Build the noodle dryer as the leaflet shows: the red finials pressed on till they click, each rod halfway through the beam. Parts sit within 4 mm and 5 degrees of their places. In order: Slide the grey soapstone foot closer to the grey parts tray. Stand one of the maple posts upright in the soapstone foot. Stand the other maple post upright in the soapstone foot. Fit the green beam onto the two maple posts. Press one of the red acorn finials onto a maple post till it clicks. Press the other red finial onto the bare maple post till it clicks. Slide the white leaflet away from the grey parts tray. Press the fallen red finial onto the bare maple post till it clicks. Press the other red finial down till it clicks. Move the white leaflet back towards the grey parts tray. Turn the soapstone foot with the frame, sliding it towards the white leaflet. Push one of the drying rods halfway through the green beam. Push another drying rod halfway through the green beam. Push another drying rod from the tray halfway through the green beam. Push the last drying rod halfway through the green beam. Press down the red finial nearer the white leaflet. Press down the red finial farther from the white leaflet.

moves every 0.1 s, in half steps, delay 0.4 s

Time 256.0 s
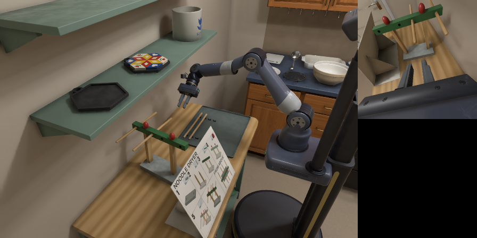C536 R498691543459558430414500551022e589623543

R549562568500496500500
R546566568
R543566563500498500500
R545570562500496500500
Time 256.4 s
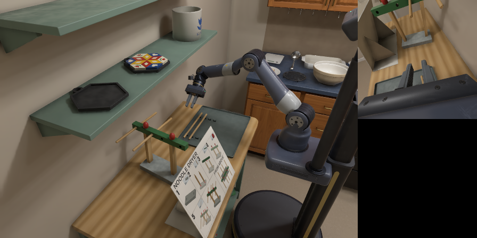C536 R510704562461559429412500548022e591631556

R542568557
R537566552500498500500
R532556544500498500500
R524542532
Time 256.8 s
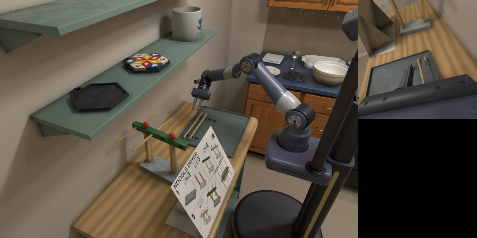C536 R520718577463558428411500546022e592642567

R514522515
R505506504
hold
hold
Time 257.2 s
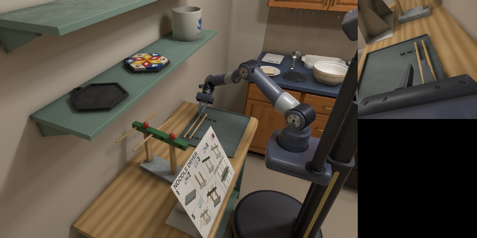C536 R527731587464558427410500544022e593652574

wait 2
R499498498
hold
R501498497
hold
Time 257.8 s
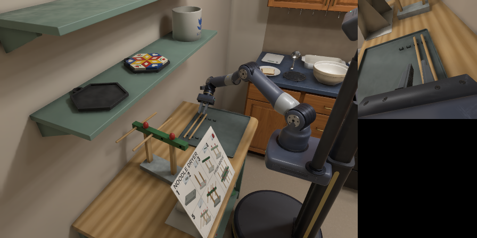C536 R529734589464559427410500544022e594654575

hold
R502516499
R502534499
R502548499
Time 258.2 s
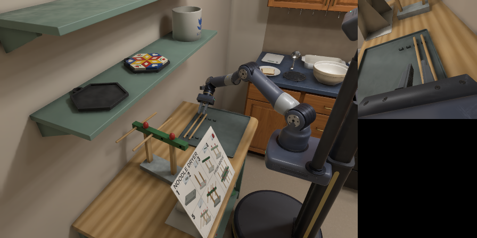C536 R528734589464559427410500544022e593654575

R501552497
R501550497502500499500
R502544496
R502534496
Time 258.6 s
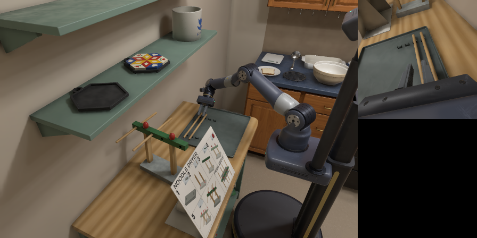C536 R528739589464558427410500544022e593657576

R501522497501500502500
R501512497
hold
hold
